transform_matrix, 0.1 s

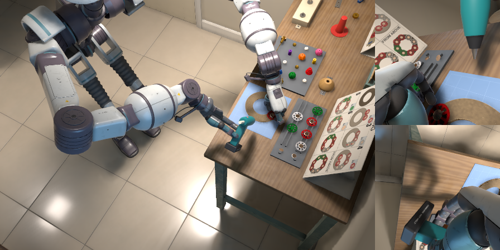R 788 78 174, 99 7 -13, -15 45 -88, 39, tips 25 50 153, 34 97 156, 5 121 155. L 799 326 11, 3 -1 -100, -93 36 -3, 24, tips 25 -27 134, 26 -87 135, 9 -56 78. Base. Camera 1204 -448 1476, -39 29 -88, 70 71 -8
right matrix: 0.006 -0.152 0.988 0.788 -0.888 0.453 0.075 0.078 -0.459 -0.879 -0.133 0.174; gripper: 0.039; thumb: 0.025 0.050 0.153; index: 0.034 0.097 0.156; middle: 0.005 0.121 0.155
left matrix: -0.359 -0.933 0.027 0.799 -0.933 0.359 -0.009 0.326 -0.001 -0.028 -1.000 0.011; gripper: 0.024; thumb: 0.025 -0.027 0.134; index: 0.026 -0.087 0.135; middle: 0.009 -0.056 0.078
base: 0.000 0.000 0.000

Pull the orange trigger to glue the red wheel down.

right matrix: 0.006 -0.151 0.988 0.788 -0.888 0.454 0.075 0.078 -0.460 -0.878 -0.131 0.175; gripper: 0.024; thumb: 0.032 0.072 0.145; index: 0.031 0.073 0.151
left matrix: -0.359 -0.933 0.027 0.800 -0.933 0.359 -0.009 0.327 -0.002 -0.029 -1.000 0.020; gripper: 0.034; thumb: 0.021 -0.018 0.142; index: 0.024 -0.095 0.140; middle: 0.009 -0.054 0.088
